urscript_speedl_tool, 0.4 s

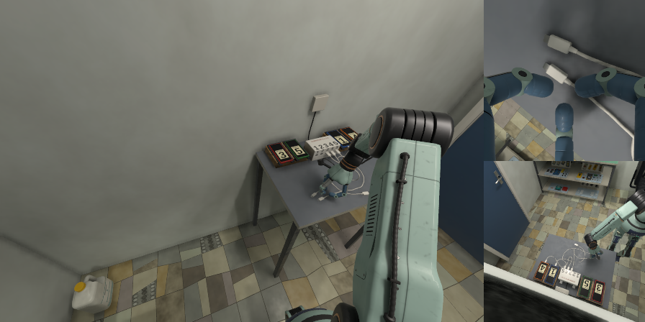R 366 681 495, -30 94 -14, 85 33 40, 23, tips 0 -20 133, 17 10 132, -17 10 132. Base. Camera 713, 0 70 71, 100 0 0

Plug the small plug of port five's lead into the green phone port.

speedl(in_tool([-0.013, -0.024, 0.064, 0.00, 0.00, 0.01]), a=5)
rq_move(213)
set_thumb([0.000, 0.000, 0.000])
set_index([0.000, 0.000, 0.000])
set_middle([0.000, 0.000, 0.000])
set_base([0.000, 0.000, 0.000])
